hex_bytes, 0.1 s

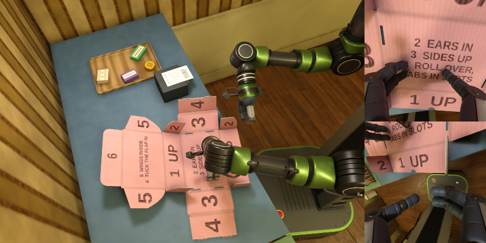R 209 833 498, 9 88 -47, -6 47 88, 20, tips 0 -19 129, 12 18 130, -12 18 131. L 71 902 364, 0 100 0, -10 0 100, 70, tips 0 43 145, 12 -45 146, -12 -44 146. Base. Camera 921, -3 86 52, 100 3 0

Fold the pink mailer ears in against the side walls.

80783F867800800800D7980080080080080080080080080080080080080080080068B800800800800800800800800800800800800
